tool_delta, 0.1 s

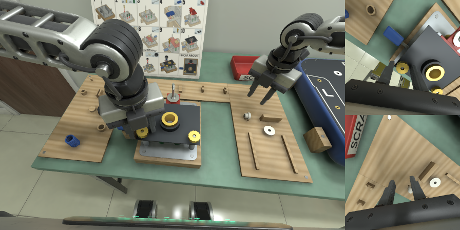R 281 376 337, 0 100 0, 66 0 -75, 36. L -75 325 182, 0 100 0, 94 0 35, 41. Base. Head 2 55. Camera 431, 0 82 57, 100 0 0

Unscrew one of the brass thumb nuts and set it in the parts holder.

R500500500 L500500500500500557500 B500500500 E501500
